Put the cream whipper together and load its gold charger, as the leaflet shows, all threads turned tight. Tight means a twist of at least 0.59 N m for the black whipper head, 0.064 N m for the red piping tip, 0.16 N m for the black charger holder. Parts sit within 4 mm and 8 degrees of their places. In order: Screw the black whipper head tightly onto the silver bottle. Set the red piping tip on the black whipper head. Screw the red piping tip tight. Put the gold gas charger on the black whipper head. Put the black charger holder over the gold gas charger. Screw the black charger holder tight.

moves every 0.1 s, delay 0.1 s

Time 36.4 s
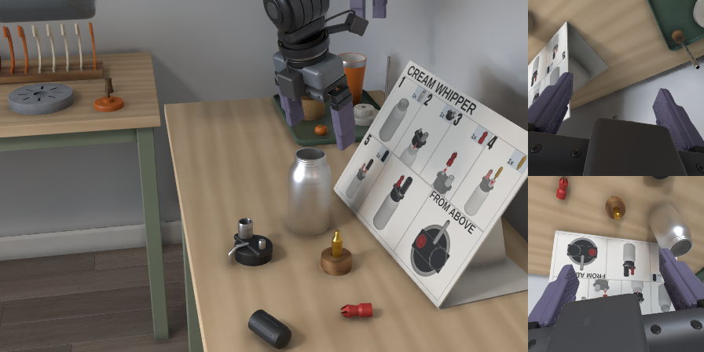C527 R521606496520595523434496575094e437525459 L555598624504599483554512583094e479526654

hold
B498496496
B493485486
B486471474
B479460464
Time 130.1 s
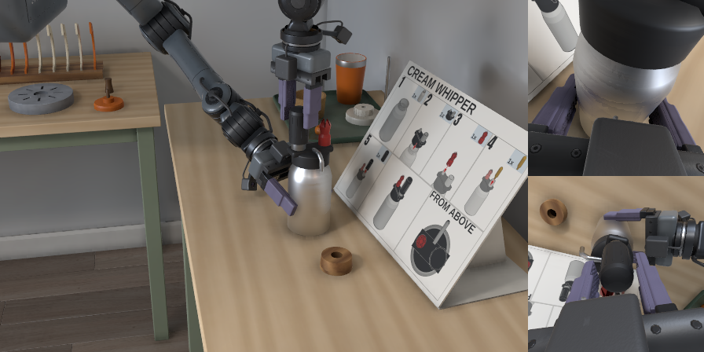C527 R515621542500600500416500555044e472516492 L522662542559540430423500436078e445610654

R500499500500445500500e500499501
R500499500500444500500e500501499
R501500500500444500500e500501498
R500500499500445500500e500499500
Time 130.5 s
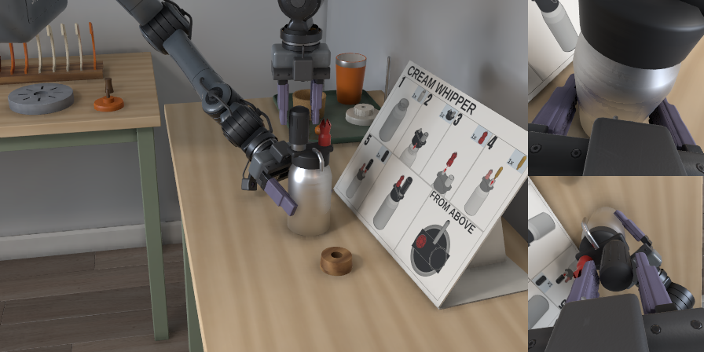C527 R515621542500600500404500473044e472516492 L522662542559540430423500436078e445610654

R500500500500445500500
R500500500500446500500
R501499500500454501500
R500500500500463501500
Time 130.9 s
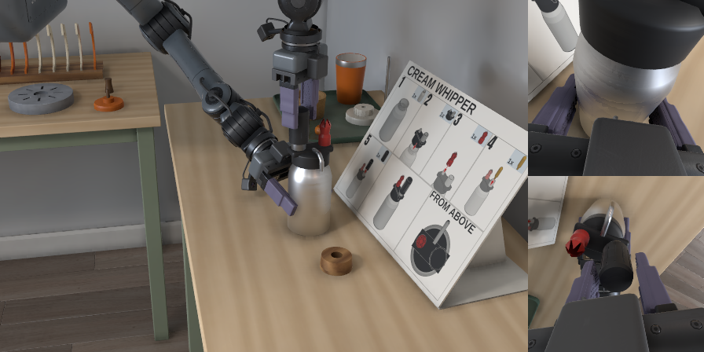C527 R515621542499600499451499413044e470512495 L522662542559540430423500436078e445609654

R500500502501468500500e491478520
R500500501501476500484e488473528
R500499499500489500500
hold
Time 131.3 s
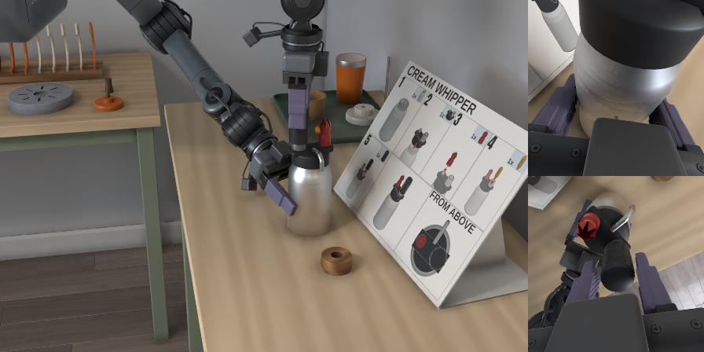C527 R515621542499600500483500401044e467504503 L522662542559540430423500436078e445610654

R500500500500500500500
hold
hold
hold
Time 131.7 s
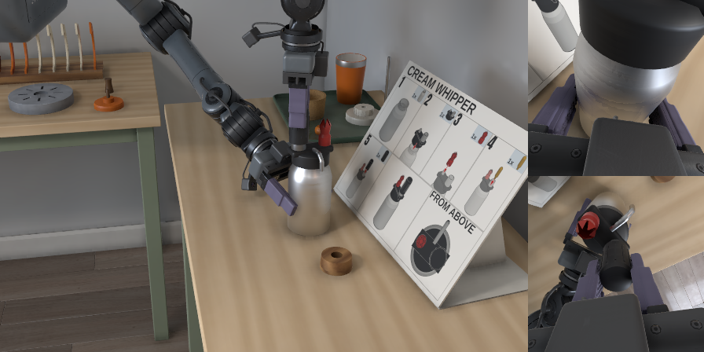C527 R515621542499600500484500401034e467504503 L522662542559540430423500436078e445610654

R500499500500500500493
R500499500500500500504
hold
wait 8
R500498500500524500500
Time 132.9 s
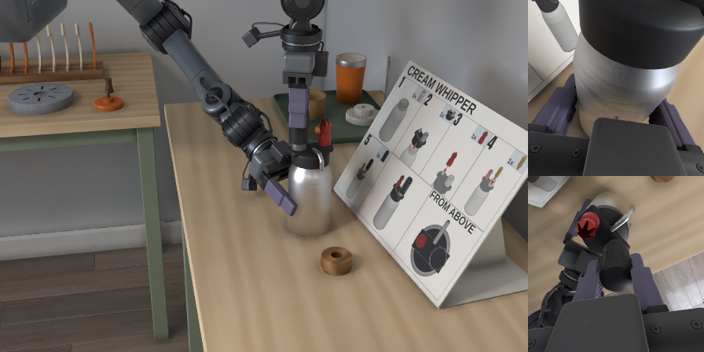C527 R515621542499600500484500401034e467504503 L522662542559540430423500436078e445610654

R500499500500549500500e507514482
R501499500500557500500e511526472
R501499499500558500500e511532470
R500499499500558500500
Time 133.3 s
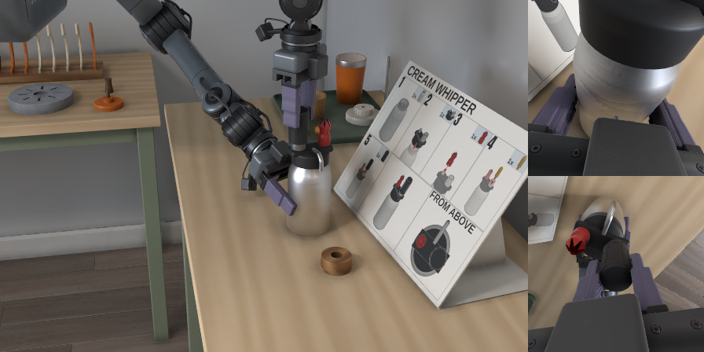C527 R515621542500600500424499435034e471514493 L522662542559540430423500436078e445609654

R500499499500558500500
R500499500500558500500
R500499500500557500500
R500499500500557500500
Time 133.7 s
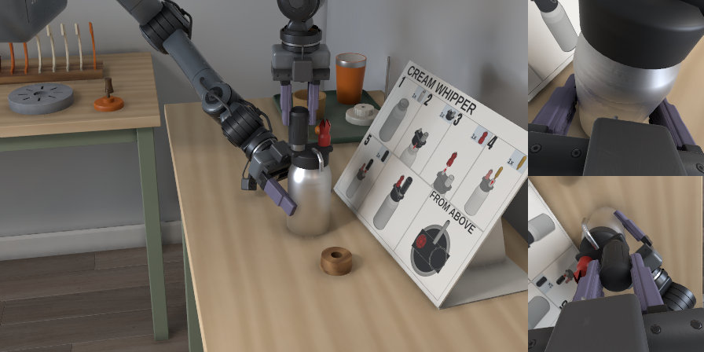C527 R515621542500600500402500517034e473522488 L522662542559540430423500436078e445609654

R501499500500558500500e502509496
R501499500499558500500
R500499500499558500500
R499499500500558500500e500504497
